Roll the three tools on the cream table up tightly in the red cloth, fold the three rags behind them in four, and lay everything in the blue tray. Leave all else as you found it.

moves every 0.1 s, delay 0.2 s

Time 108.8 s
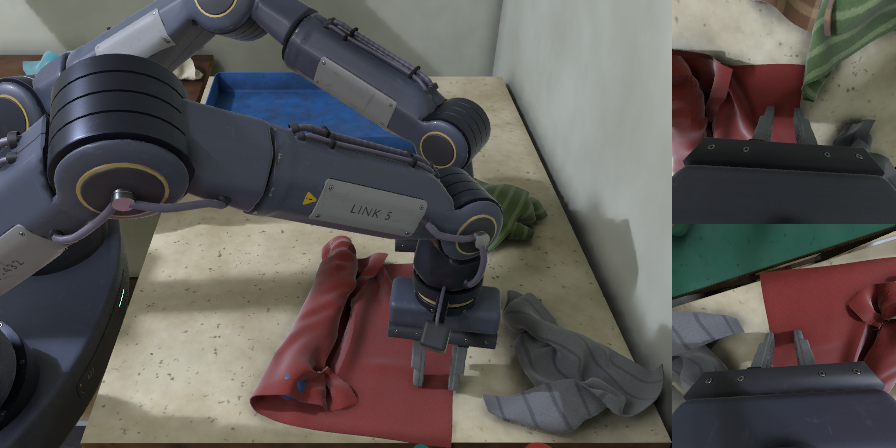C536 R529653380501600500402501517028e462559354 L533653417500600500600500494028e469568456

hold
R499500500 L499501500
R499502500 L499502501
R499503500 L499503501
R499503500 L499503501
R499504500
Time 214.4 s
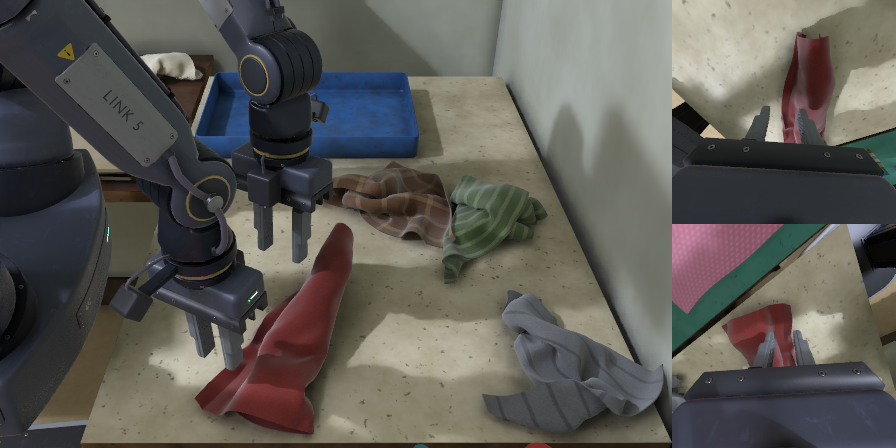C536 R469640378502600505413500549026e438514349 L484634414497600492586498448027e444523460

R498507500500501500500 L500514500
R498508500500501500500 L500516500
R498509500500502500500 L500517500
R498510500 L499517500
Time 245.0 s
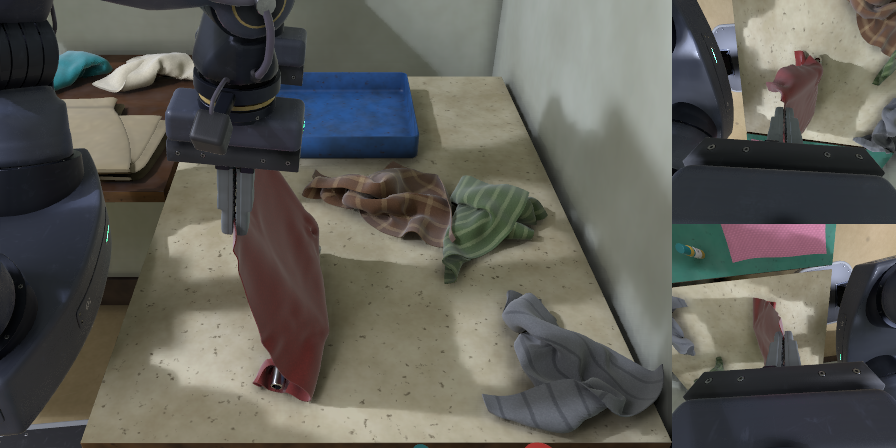C536 R477598379490599504400490501002e420510340 L476598420490599497599510499002e425511467

hold
hold
hold
hold
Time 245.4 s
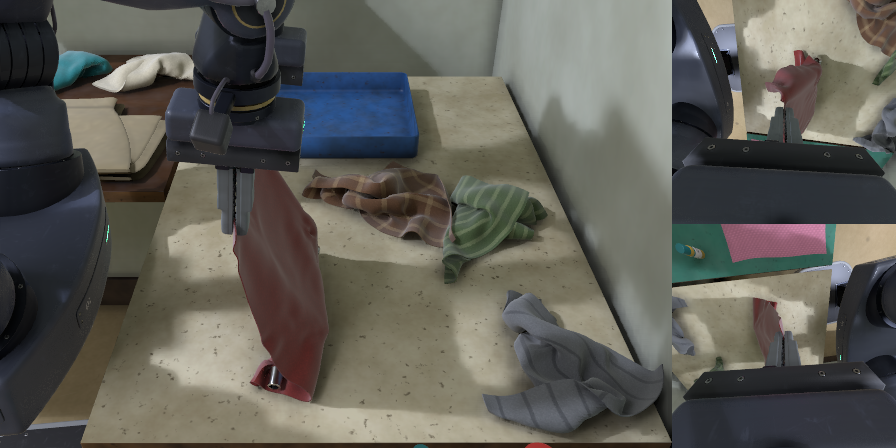C536 R477598379490599504400490501002e420510340 L476598420490599497599510499002e425511467

hold
hold
hold
hold
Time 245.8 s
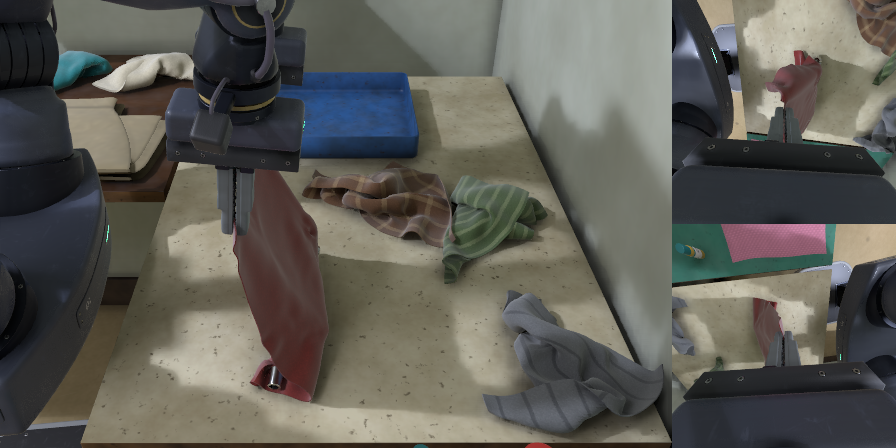C536 R477598379490599504400490501002e420510340 L476598420490599497599510499002e425511467

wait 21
R502499500 L501500501
R505499500500499499500 L505500501500500499500
R511500501500499498500 L511499501500500498500
R516500501499500497500 L516499500501500497500
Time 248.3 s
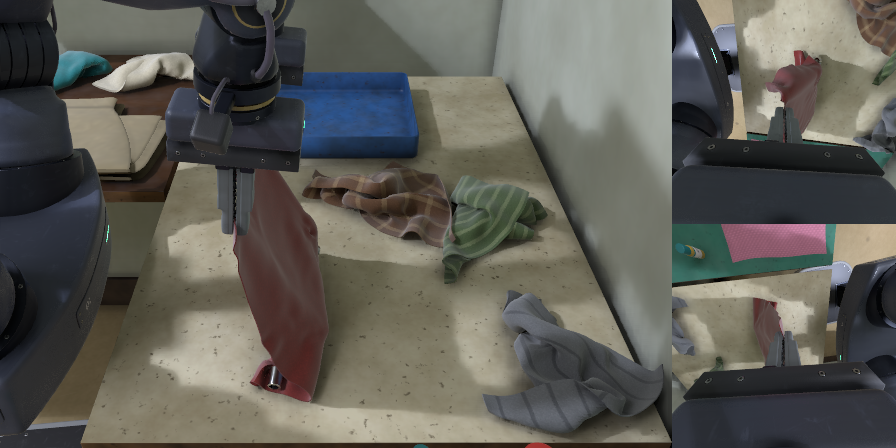C536 R478598379490599504400490501002e421510340 L476598420490599497600510499002e425511467

R522500500499500496500 L521499500501500496500
R524499500499500495500 L524500500501500496500
R525499501499500495500 L525499500500500495500
R525499501499500496500 L526499501501500495500
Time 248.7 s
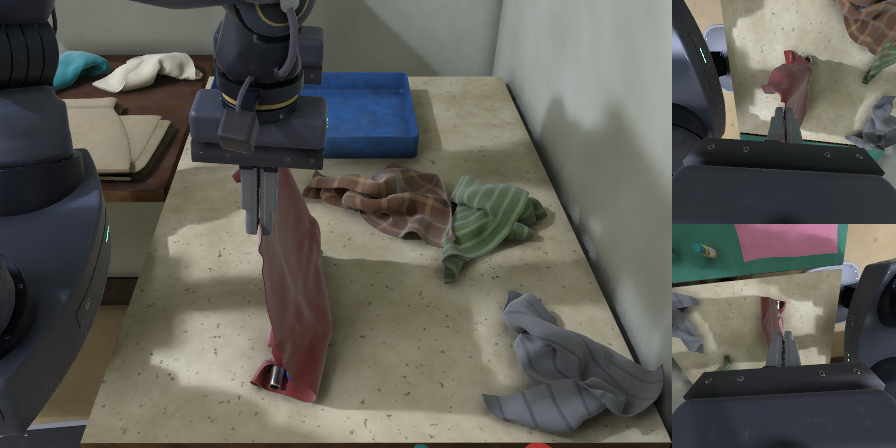C536 R485598379495600503400495501002e426511341 L484598420494600498600506499002e429513465

R526499501499500496500 L526499501501500495500
R526499500499500495500 L526500500501500496500
R525500500499499495500 L525500500500500496500
R525501501499499495500 L525501500500500495500
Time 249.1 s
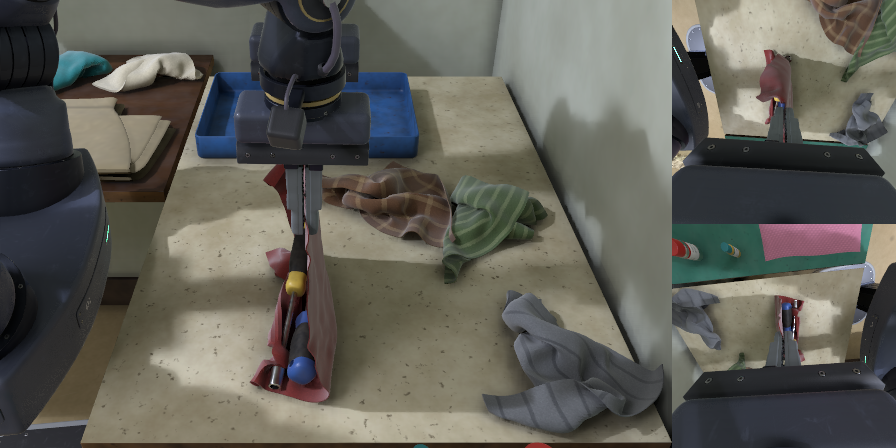C536 R496598379500600501400500501002e432512343 L495598420500600499600500499002e434515462

R525502501499500496500 L525502501500500495500
R524504500500500496500 L524504501501500496500
R523505500500500496500 L523506501500499496500
R523506500500500496500 L523507500500500496500
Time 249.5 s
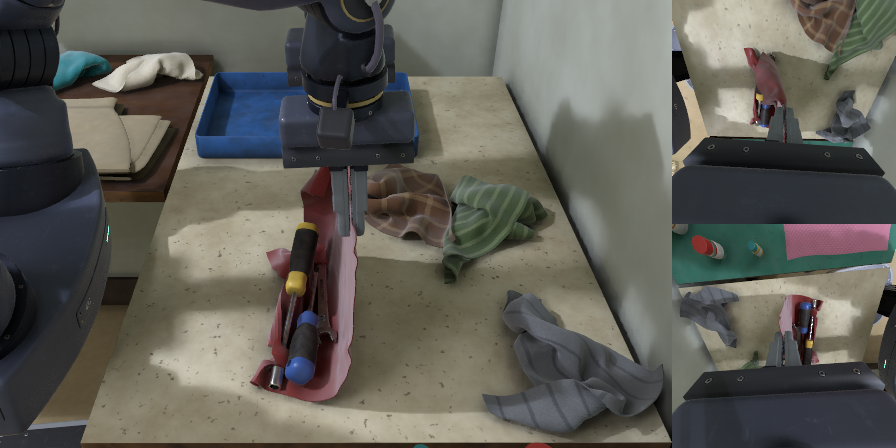C536 R507599379506600500400506500002e438514345 L506599420506600500600494499002e439519459

R523507501500500496500 L523507500500500496500
R523507501500500496500 L523506500500500496500
R523506501500500496500 L523506501500500496500
R523506501500500496500 L523506501500500496500
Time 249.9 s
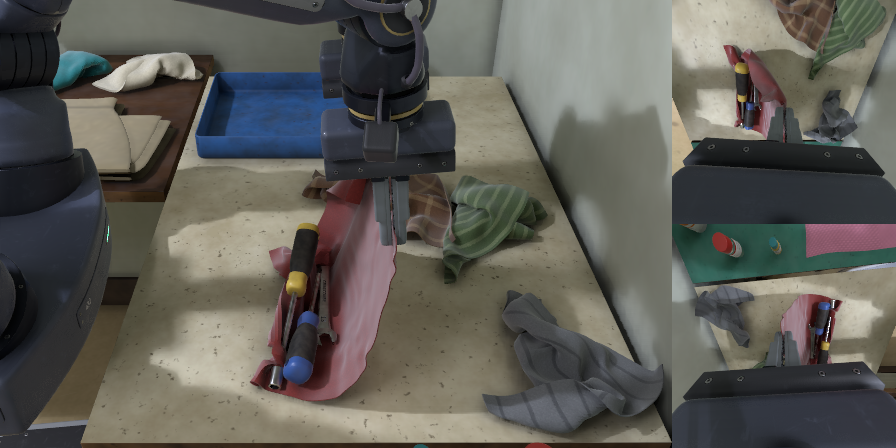C536 R517602379511599500401511500002e444517347 L516602419511599500599489499002e444523457

R523507500500500496500 L523507500500500496500
R523507500500500496500 L523507500500500496500
R521506500500500496500 L521506501500500496500
R518504501500500496500 L518504501500500496500
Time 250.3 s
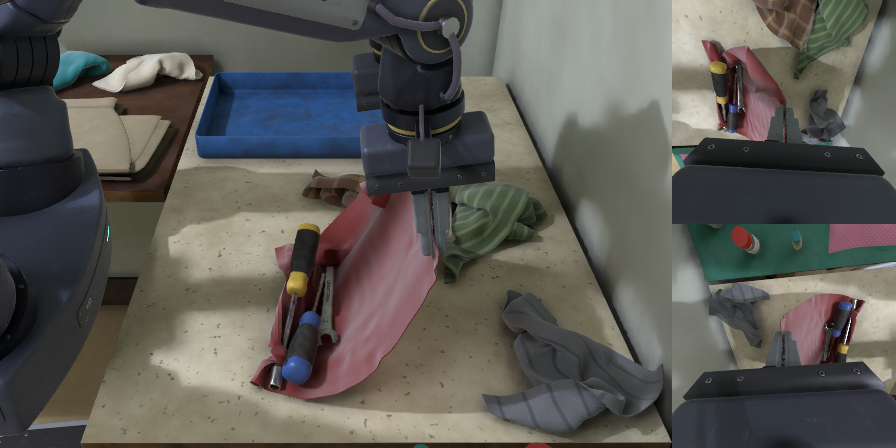C536 R527605379515599500401515500002e451521349 L526605419515599500599485499002e450528454

R512502501 L512502500
R507501501 L507502500
R503500500500500499500 L503500500499500499500
hold
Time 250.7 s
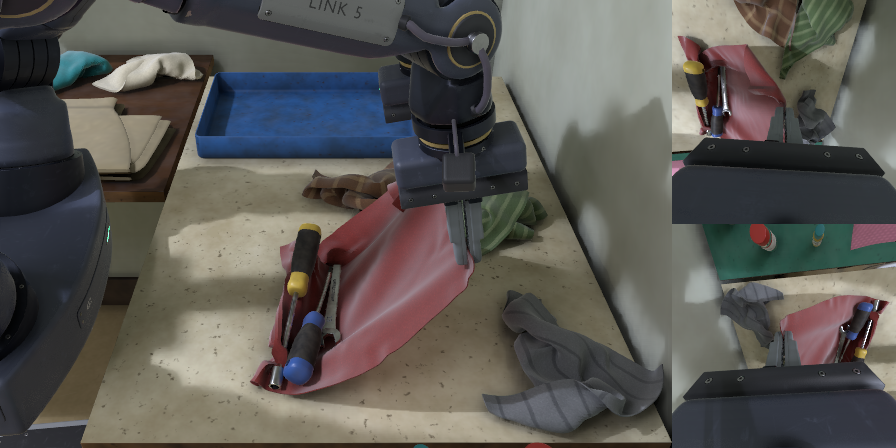C536 R534607379519598500402519500002e454523350 L533607419519598500598481499002e453532453

L499499501500500499500
hold
hold
hold
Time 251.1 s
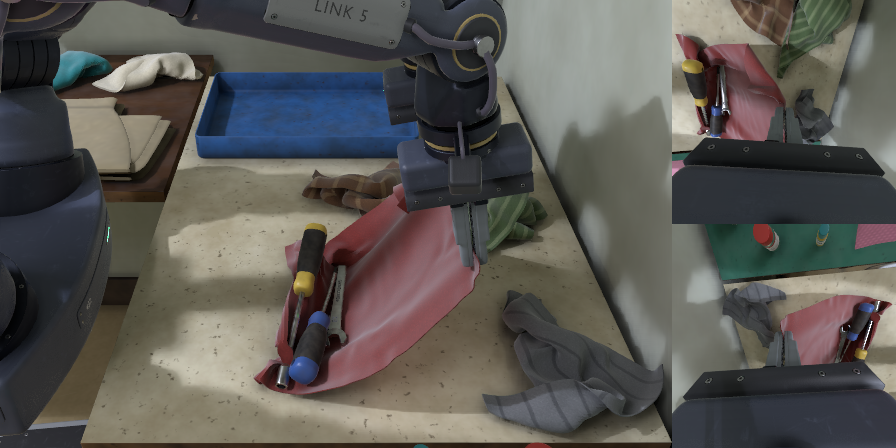C536 R534607379520598500402520500002e454523350 L533607419520598500598480499002e453532453

L498499500
hold
hold
hold
hold
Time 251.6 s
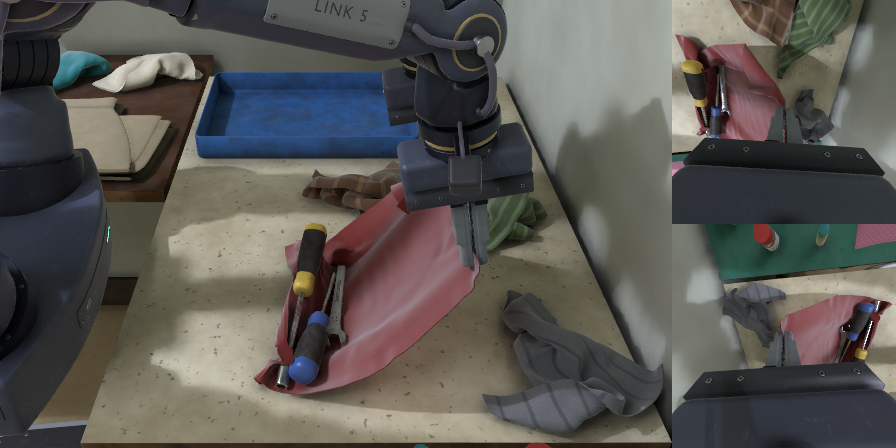C536 R534607379520598500402520500002e454523350 L533607419520598500598480499002e452532453

R500501501500500499500 L501501501
R502503501 L502503501500500498500
R506508500500500497500 L505508501500500497500
R509511500500500496500 L508512501500500495500
R511515500500500495500 L511516502500500494500
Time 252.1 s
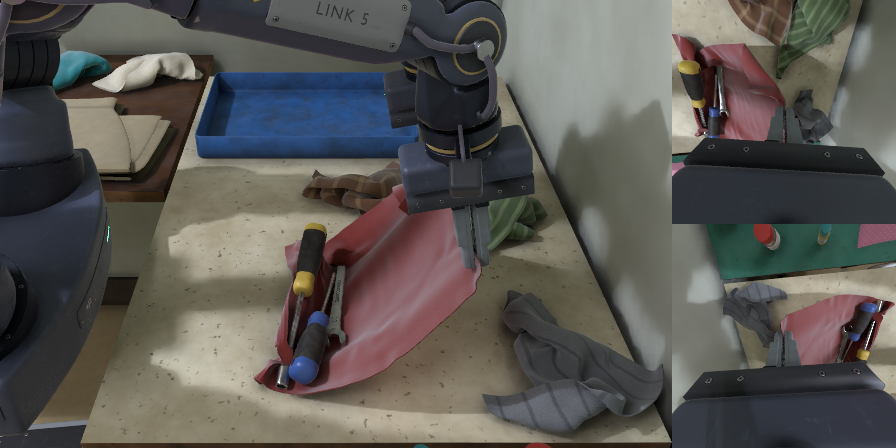C536 R536609379522597500403522500002e455524350 L535610419523597500597477499002e453532453

R512516501500500495500 L512518502500500493500
R513517500499501494500 L512519502500500492500
R513517500499501494500 L513519501500500492500e504507492
R513517501500500494500 L512519501500500493500
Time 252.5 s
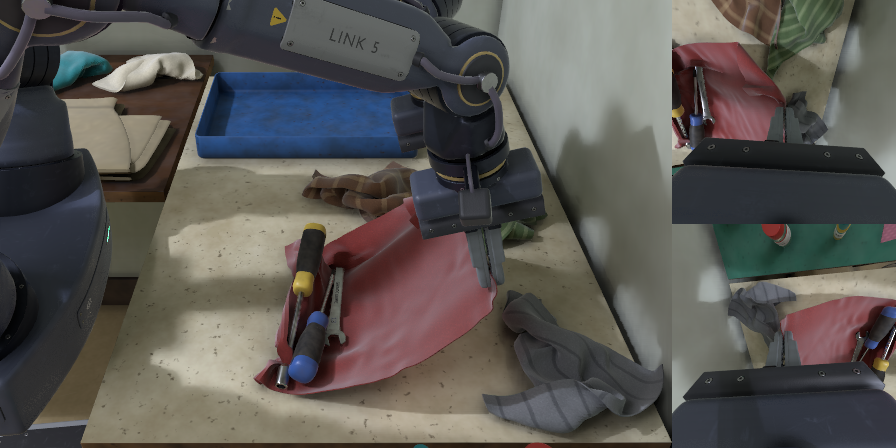C536 R541616379528596500404528501002e458526352 L540616420531595500595469499002e455534452

R512518501500500495500 L512518501500499493500
R511519501500500495500 L511520502500499493500
R511519500500500495500 L511521501500500494500
R510519500500500496500 L510520501500500494500
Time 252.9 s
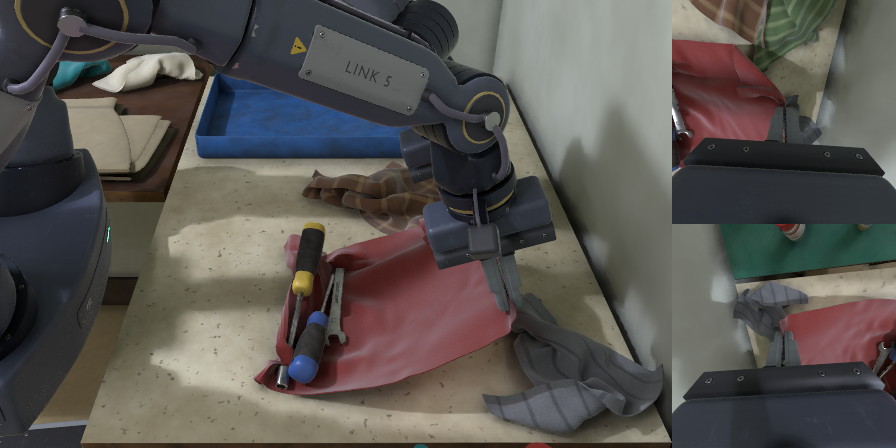C536 R546624379535594499406535501002e462530353 L545625420540592500592460500002e456538449

R510520501500500496500 L511522501500500494500
R510519501500500496500 L510521501500500494500
R510519501500500496500 L510521502500500495500
R509518501500500497500 L509519501500500495500
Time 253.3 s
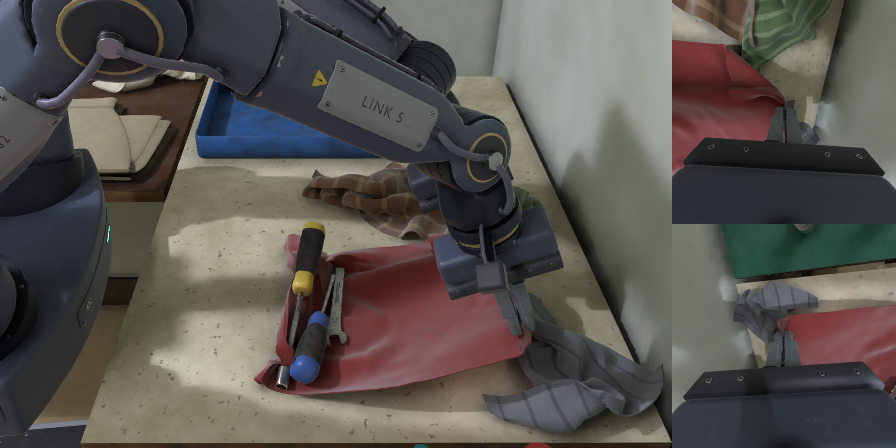C536 R551632379540592500408540501002e467534355 L550634420547588500588453500002e459543446

R507516501500500497500 L508517501500500495500
R505510500 L505511501
R503506501500500498500 L502506501500500498500
L501502501
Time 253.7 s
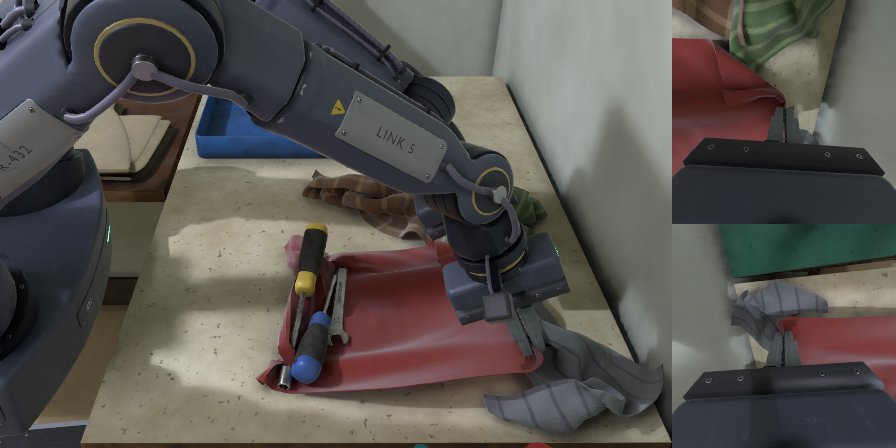C536 R554639379543590500410543501002e470539357 L553641420552586500586448499002e462547444

hold
hold
hold
hold
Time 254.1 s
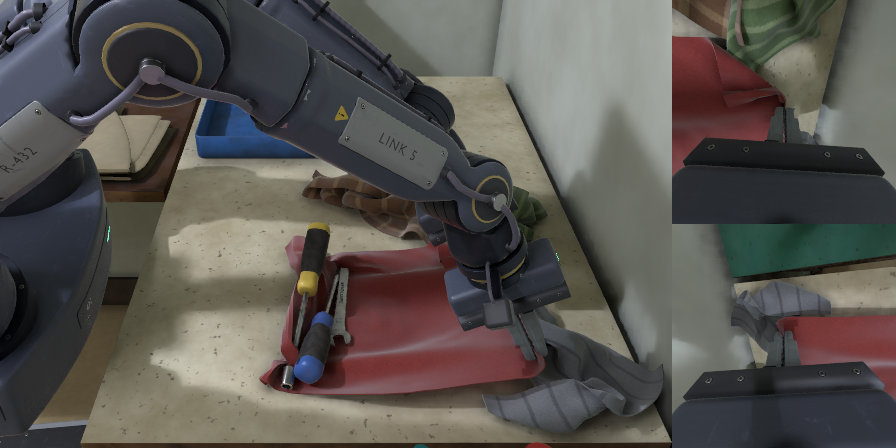C536 R555640379544590500410544501002e470539358 L554642420552585500585448499002e462548443

hold
hold
hold
hold
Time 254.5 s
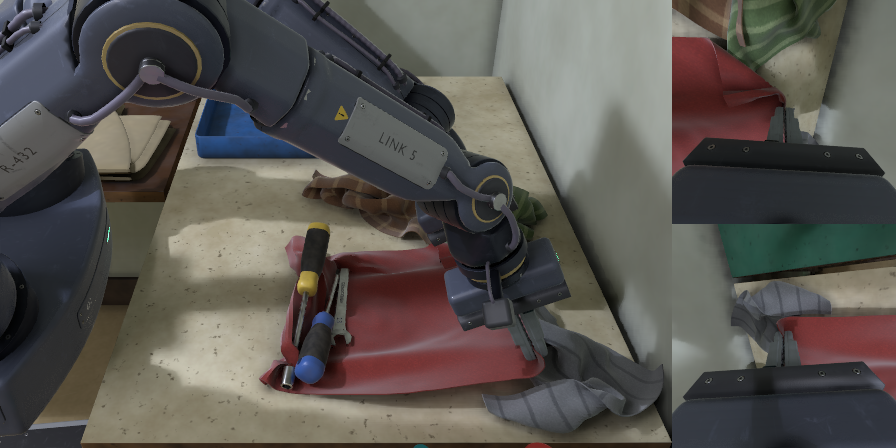C536 R555640379544590500410544501002e470539358 L554642420552585500585448499002e462548443

R499499500500500500540 L499499500500500500540
R499499500500500500540 L499499500500500500540
R499499500500500500540 L499499501500500500540
R499499501500500500540 L499499501500500499540
R499499501500500500529 L499499501500500499540
L499499500500500500530
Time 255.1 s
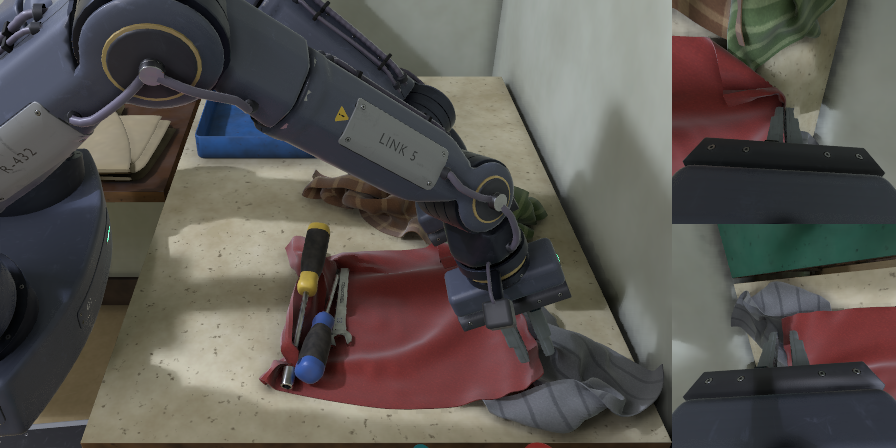C536 R555640379544590500410544501030e470539358 L554642420552585500585448499015e462548443

hold
hold
hold
hold
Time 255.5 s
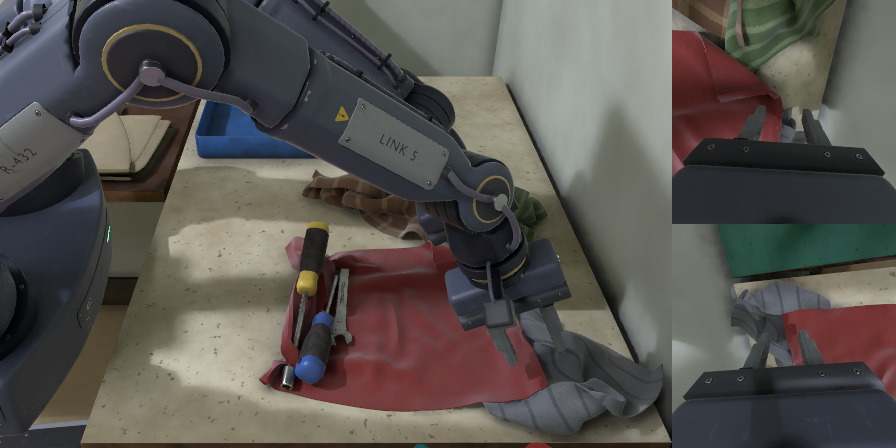C536 R555640379543590500410543501043e471539358 L554642420552585500585448499053e462548443

hold
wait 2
R499498500 L499498500
L499498500499501500500
R498496500 L498495500
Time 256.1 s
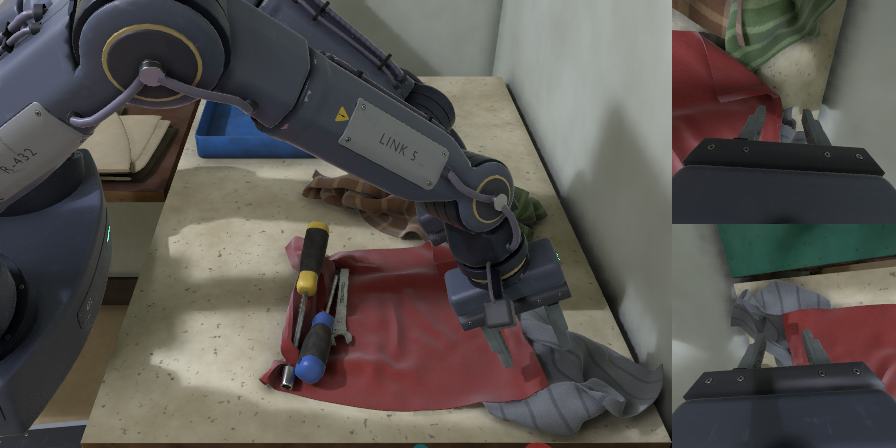C536 R555640379543590500410543501052e470539358 L554642420552585500585448499053e462548443

R496492501 L496492501500500501500
R493484500500500501500 L493484500500500502500
R491476499500500502500 L489477500500500504500
R487471498500500503500 L485471501500500505500
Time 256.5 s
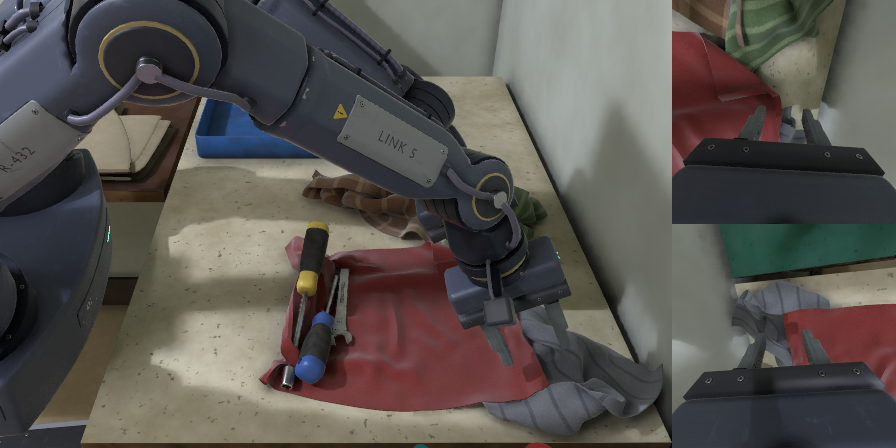C536 R554638379543590500410543501052e469537357 L553640420551586500586449499053e461546445

R484470497500500504500 L481470500501500507500
R480473495499500505500 L476473500501501507500
R477479493500500506500 L472479499502501508500
R474485492500500507500 L467485499503501508500
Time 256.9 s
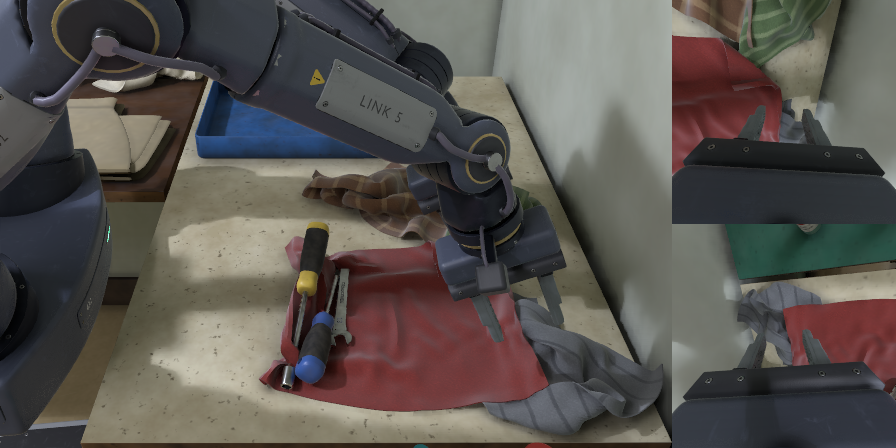C536 R548625377538592499408538501052e463530353 L546628420543590500590457498053e456538448

R473489490500500507500 L465489498505502508500
R471491489500500507500 L464492499505502508500
R471492489500500507500 L464492499505502509500
R471492489500500507500 L463492499504501509500
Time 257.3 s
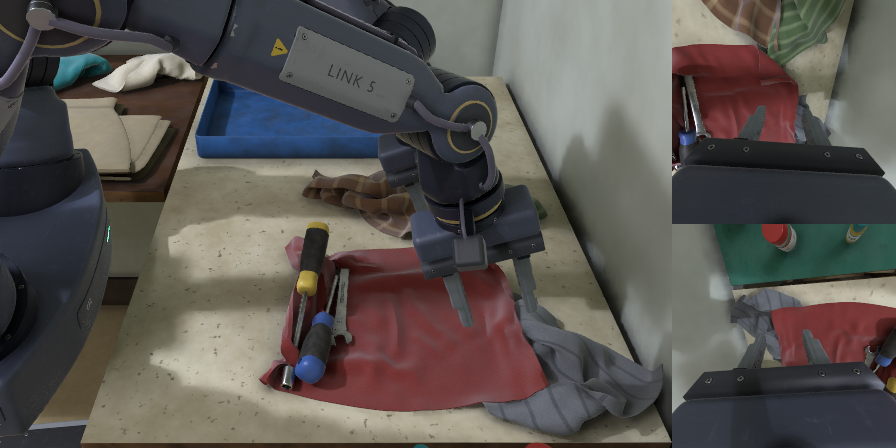C536 R539621374531595500405531501052e456525349 L534623419535594504594466494053e451531449

R472492490500499507500 L464492498504501509500
R471492489500500507500 L464494498505502508500
R470493489500500507500 L465495497505502508500
R469494488502500508500 L465500496505502508500
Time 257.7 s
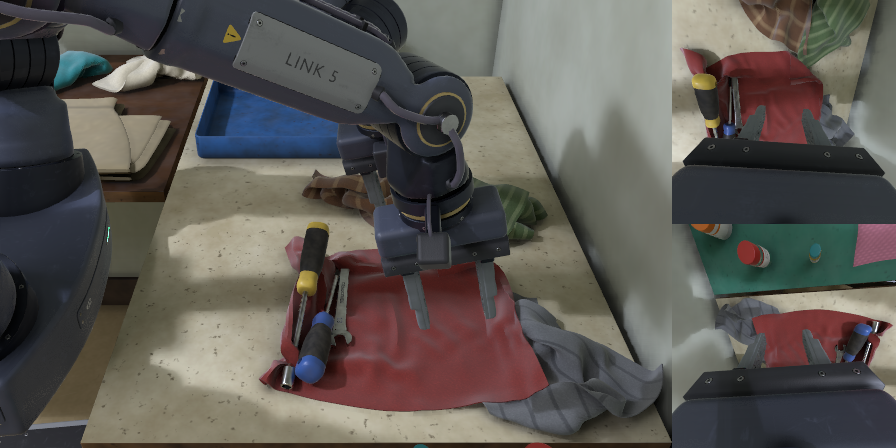C536 R527618370521598500402521500052e450521344 L519620419523597509597478491053e445526449

R467496488503500508500 L465504495506502507500
R466498487504500507500 L466509494506502507500
R465499487505499507500 L466511492506501507500e494501483
R467499487505499507500 L469512492506501506500e495502482
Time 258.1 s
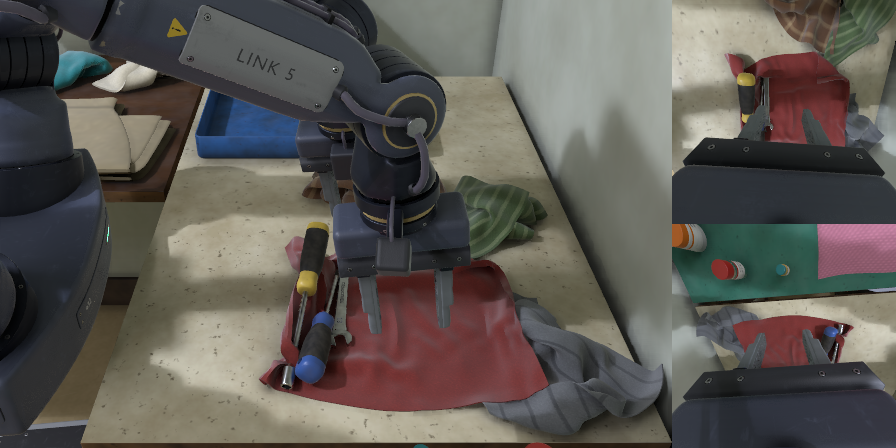C536 R515616365511599503401511501052e442518340 L505621417514598517598488486053e442524446

R470499488505500506500 L472511493506501505500
R477498492504500505500 L479508496504501504500
R484499495 L485506497503501503500
R491499498501500502500 L492503499
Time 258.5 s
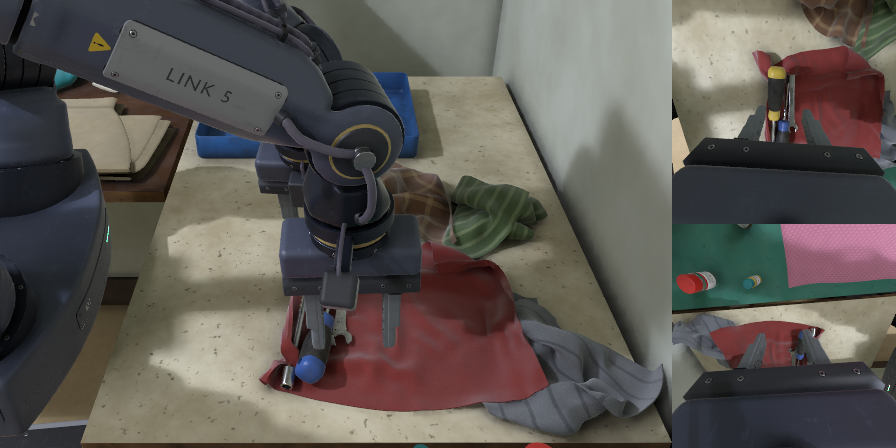C536 R502616359503599510400503501052e435516336 L494626414506597524599498484053e440524440

hold
L498499500
hold
hold
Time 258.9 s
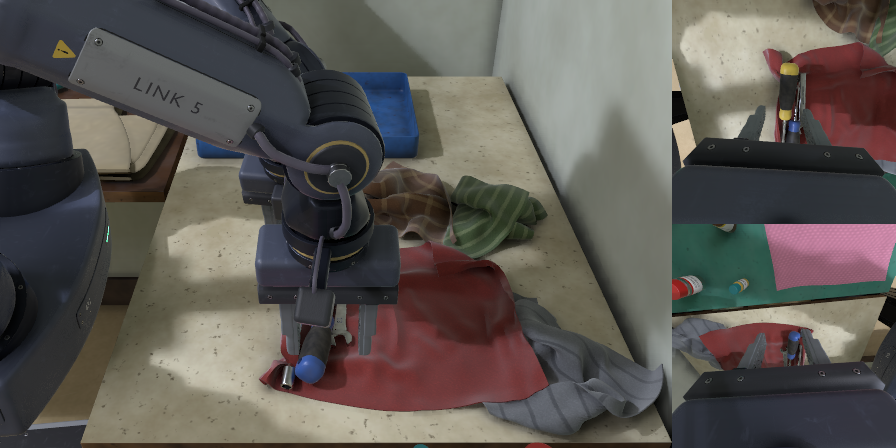C536 R499616358500599512400500501052e434516335 L491627413505596526599500483053e440524439

L499501502
L500503502
L500508503
L500513504
L500519506
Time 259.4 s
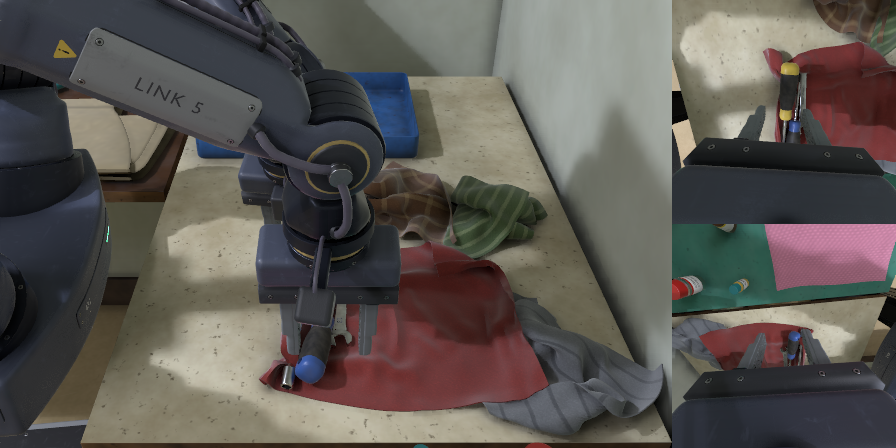C536 R499616358500599512400500501052e434516335 L491628413505596526599500483053e440525439

L500523507
L500523507
L500521507500499500500
L500515505
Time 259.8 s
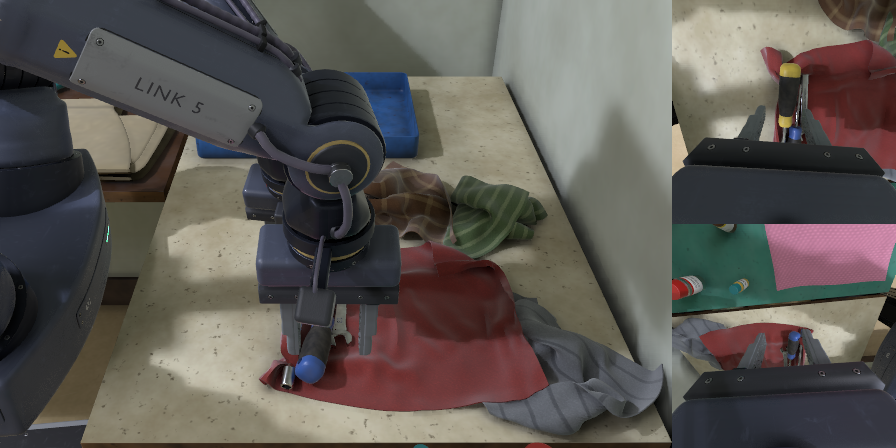C536 R499616358500599512400500501052e434516335 L491636415505596526599500483053e444528437

L499510504
L499505502
hold
hold
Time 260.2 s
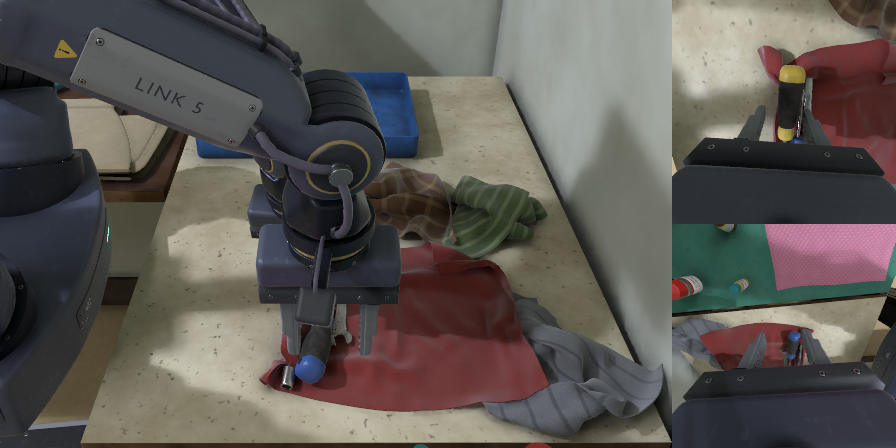C536 R499616358500599512400500501052e434516335 L492642417504596526599500484053e445530437

hold
L499499501500500500493
hold
hold
hold
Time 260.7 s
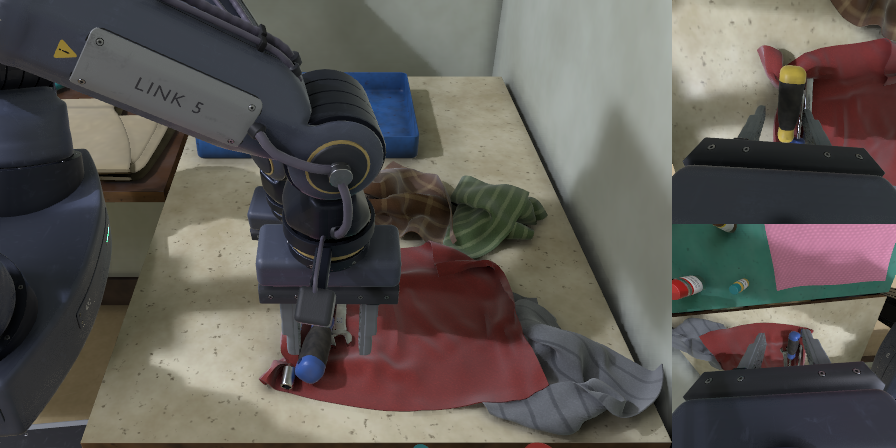C536 R499616358500599512400500501052e434516335 L491642417504596526599500484050e445531437

L499499501500500500493
hold
L499499500500500500493
hold
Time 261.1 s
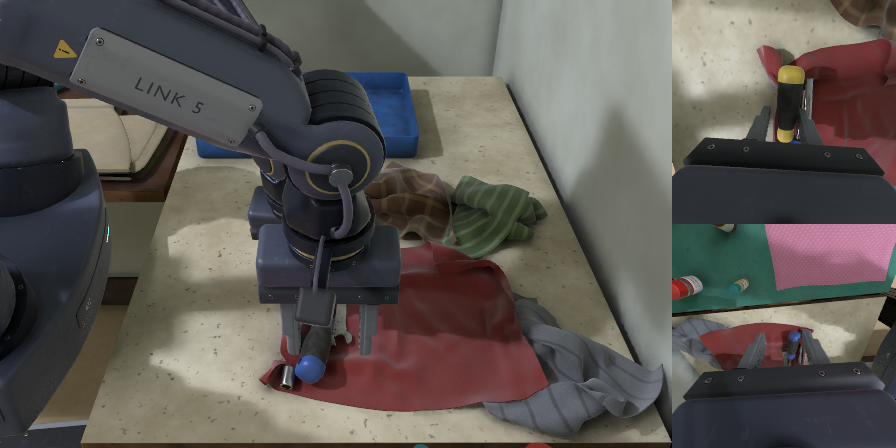C536 R499616358500599512400500501052e434516335 L491642417504596527599500484039e446531437

L499500501500500500493
L499500501
L499499501499500500493
hold
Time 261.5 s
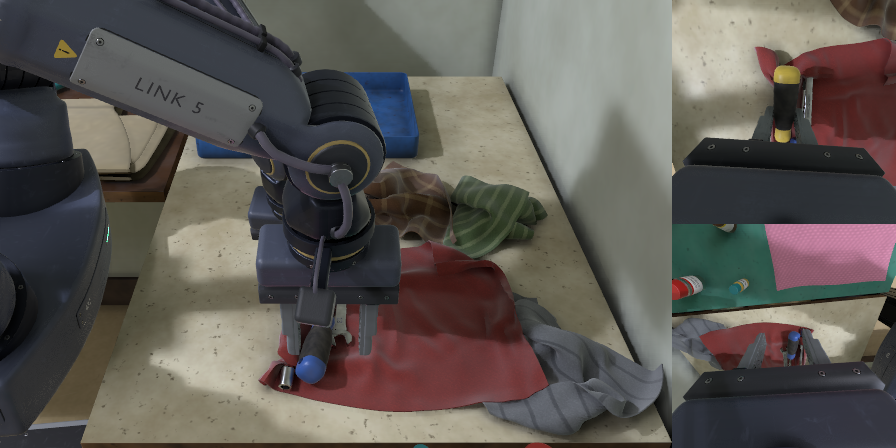C536 R499616358500599512400500501052e434516335 L492642417504596527599500484029e446531436

hold
hold
hold
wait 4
L499498501499500500500
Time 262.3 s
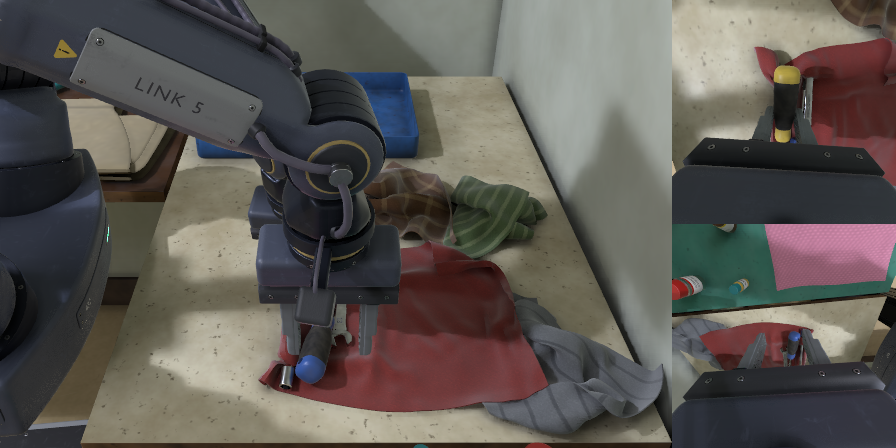C536 R499616358500599512400500501052e434516335 L492642417504596526599500484028e446530437

L499497502497500500500
L498495502495500501500
L498494502494501501500
L499494502494501501500
L499493502494500501500
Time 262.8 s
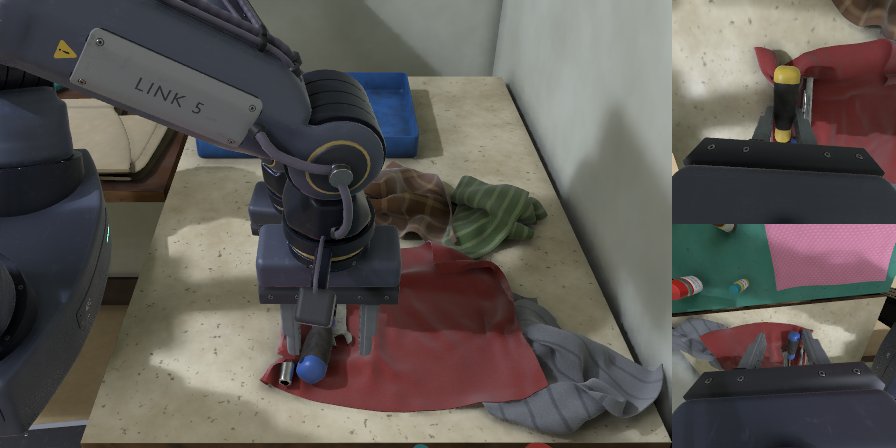C536 R499616358500599512400500501052e434516335 L491641418503598521599500484028e446529441

L498493502493500501500
L498493502493500500500
L498495502495500500500
L499496502496500501500
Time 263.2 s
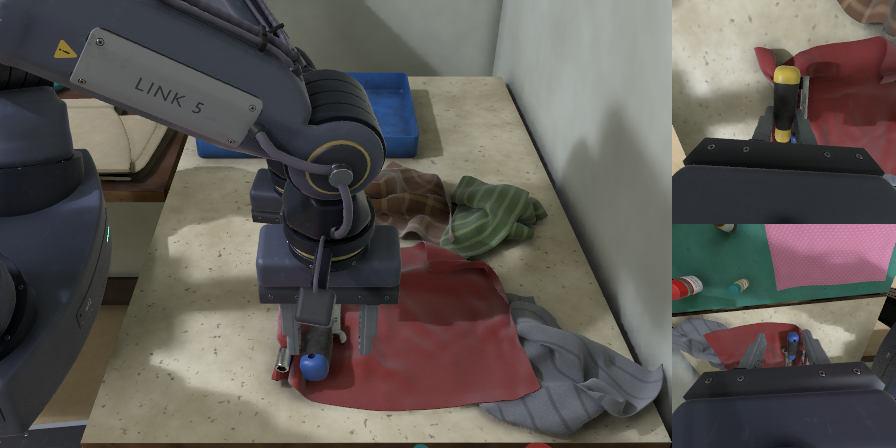C536 R499616358500599512400500501052e434516335 L491639418502599513599500483028e446526447

L499497501
hold
hold
hold
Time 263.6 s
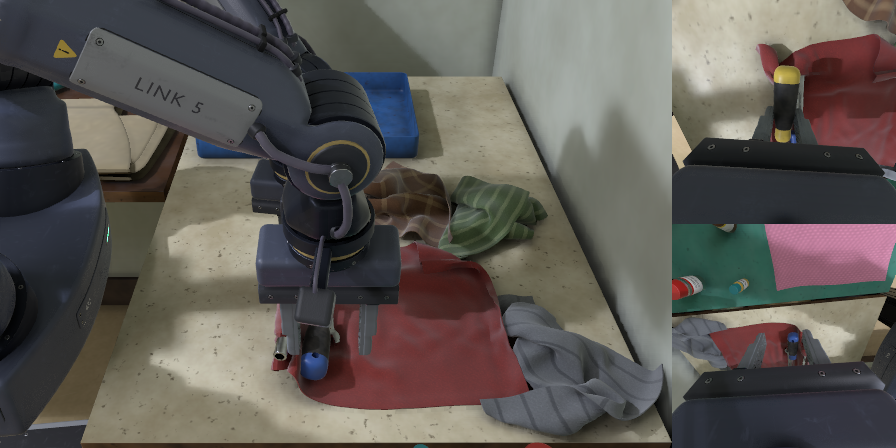C536 R499616358500599512400500501052e434516335 L491638419501600508599500484028e446526450

hold
hold
R498501503500500500493
R498504506
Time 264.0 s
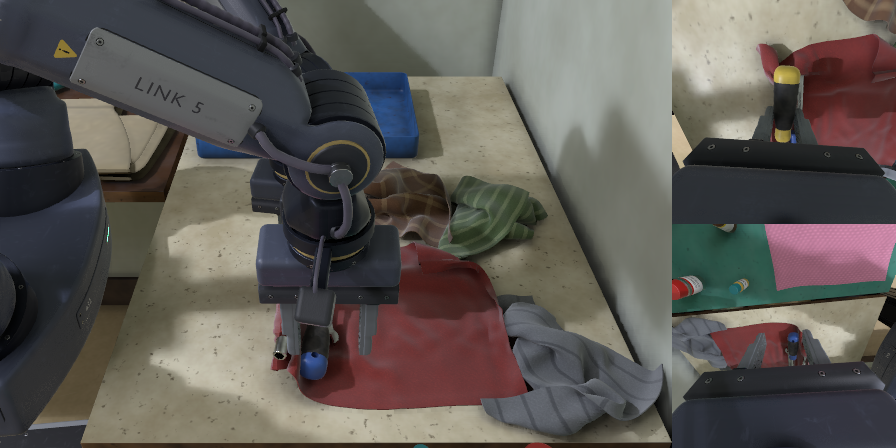C536 R499616358500599512400500501052e434516335 L491638418501600508599500484028e446526450

R497508511
R495511516501500500504
R494514520
R494516522
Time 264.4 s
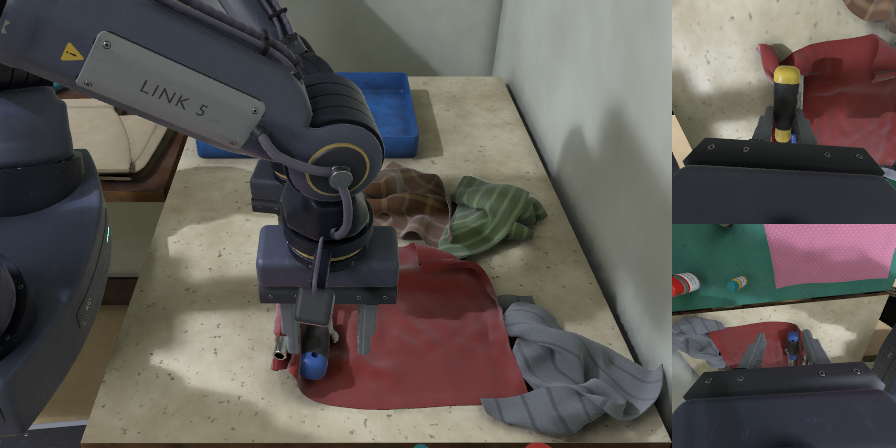C536 R499618361500599512400500501052e436517336 L491638418501600508599500484028e446526450

R494518524
R494517524501500499504
R494517524
R494517523501500500500
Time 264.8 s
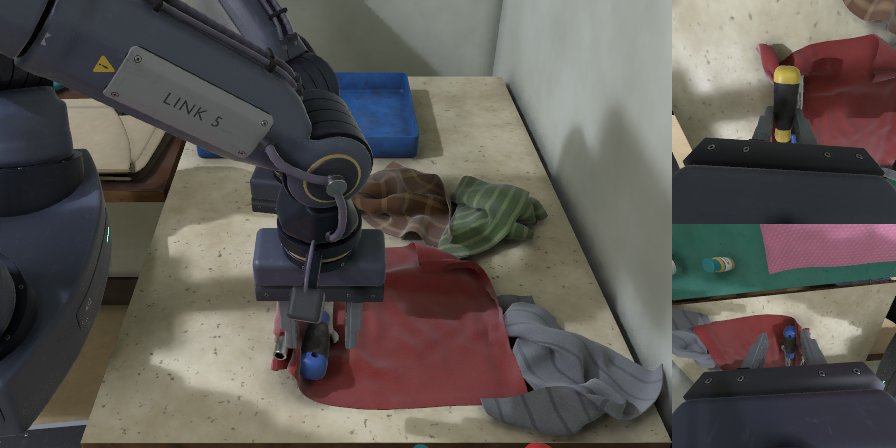C536 R497625370500599513400500501046e441518338 L491638418501600508599500484028e446526450

R494518522501500500493
R495517520
R496517516501500500493
R497517513
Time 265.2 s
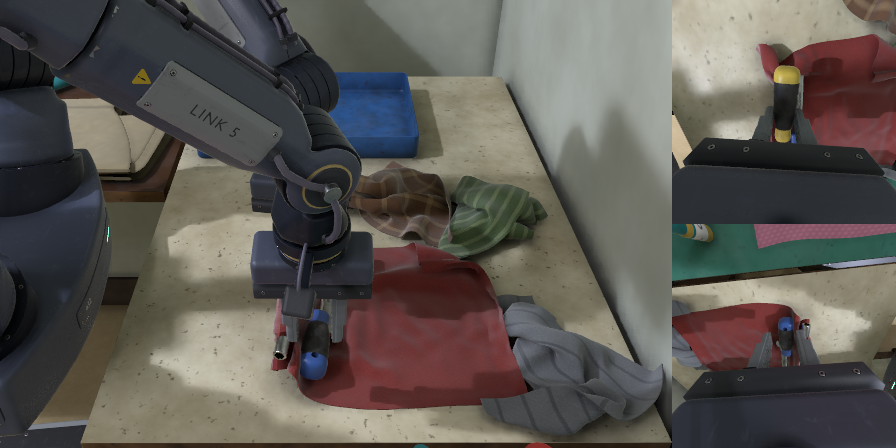C536 R495634380500599514400500501034e447521342 L491638419501600508599500484028e446526450

R499516510500500500493
R499513507
R499510505500500499493
R499506503
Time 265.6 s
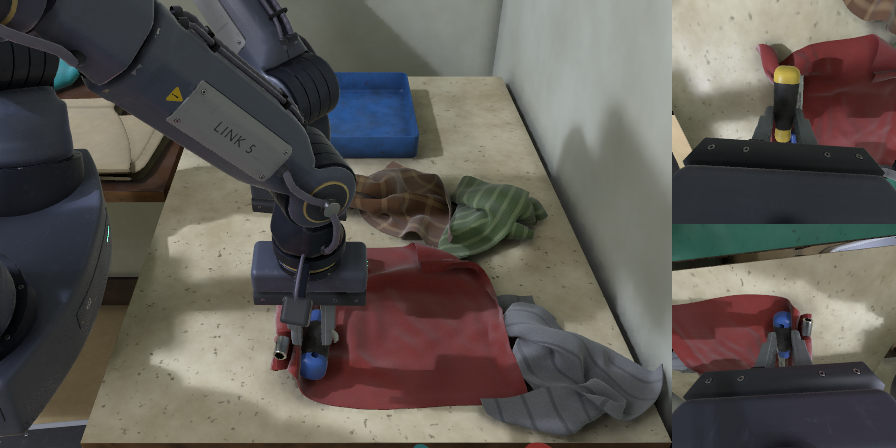C536 R494640384500599515400500501020e453524345 L491638419501600508599500484028e446526450

hold
hold
hold
hold
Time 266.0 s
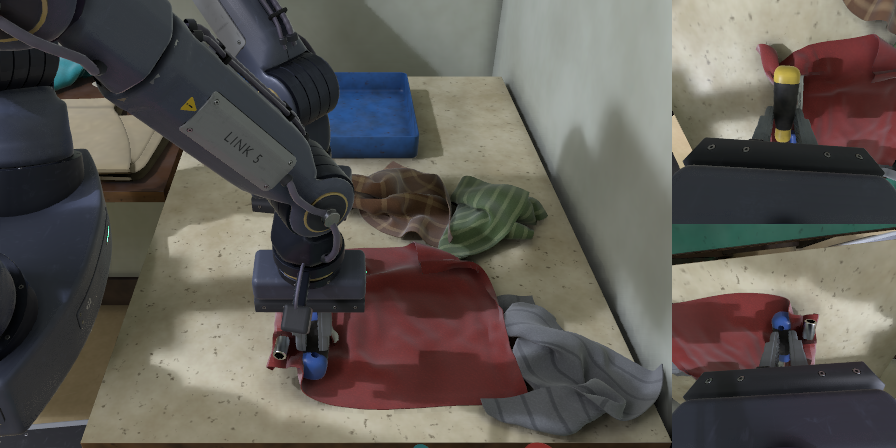C536 R494643385500599515400500501013e454524346 L491638419501600508599500484028e446526450

hold
R500500501
R500502501
R501504501
R501504501
R501503501
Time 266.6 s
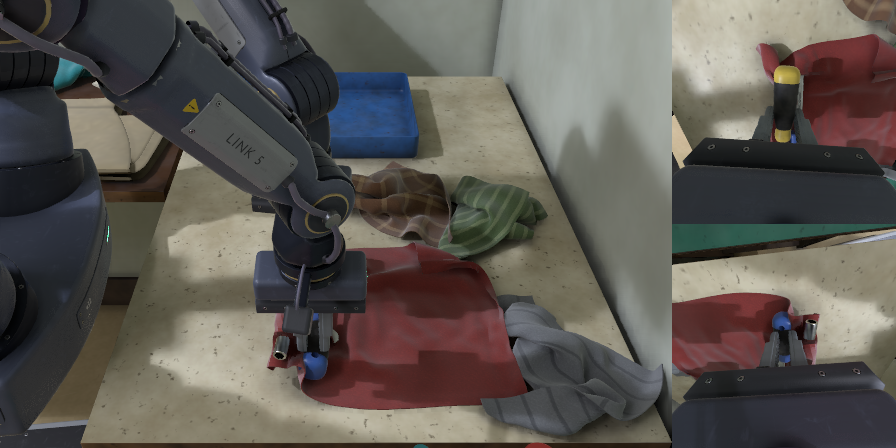C536 R495644385500599515400500501013e455525346 L491638419501600508599500484028e446526450

hold
hold
hold
hold
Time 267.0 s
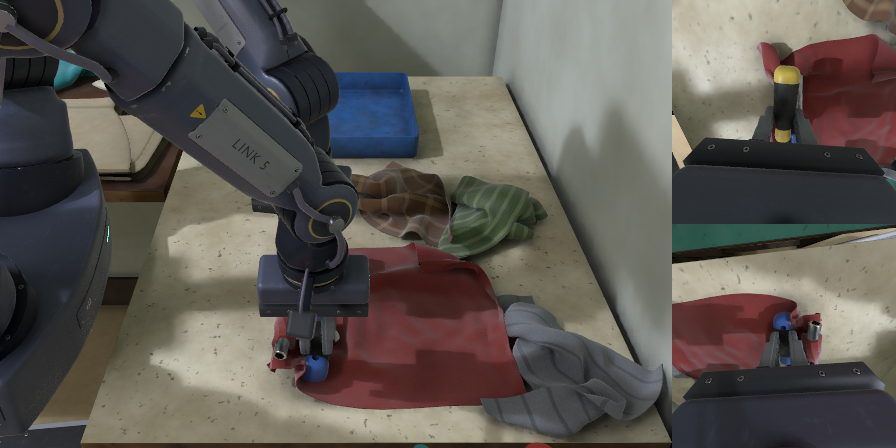C536 R495644385500599515400500501013e456526346 L491638419501600508599500484028e446526450

R499501501
R499502501
R499503501
R499503501
R499503501
R499503501
